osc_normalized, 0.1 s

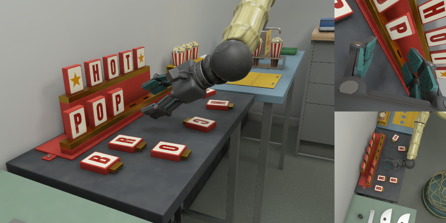R 736 242 80, 86 16 -49, 48 -59 65, 61. Camera 254 782 320, 59 -73 -35, -78 -62 -2

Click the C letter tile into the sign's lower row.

[-0.021, -0.018, -0.001, -0.098, 0.027, 0.056, -0.09]
